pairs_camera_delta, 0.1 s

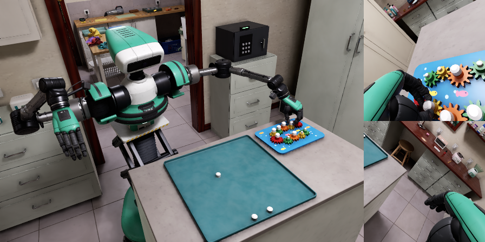R -354 84 901, 7 85 52, 49 43 -76, 96, tips 15 -12 123, 21 106 124, 4 106 125, -13 107 122, -28 104 102. L 559 2 1331, 9 85 53, -85 -21 49, 11, tips 16 -33 124, 24 -60 125, 6 -58 125, -10 -42 56, -22 -41 51. Base. Camera 1665, -7 -85 -52

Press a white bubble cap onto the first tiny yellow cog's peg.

R: position x=+1 y=-1 z=+0 | L: position x=+0 y=-3 z=-2 rotation rx=+0.1 ry=-0.1 rz=+0.2 grip=-11 thumb thumb_x=+2 thumb_y=-26 thumb_z=-11 index index_x=-3 index_y=+11 index_z=-4 middle middle_x=-1 middle_y=+13 middle_z=-6 ring ring_x=+0 ring_y=+0 ring_z=+0 little little_x=+0 little_y=+0 little_z=+0 | base forward=+0 left=+0 turn_left=+0.0
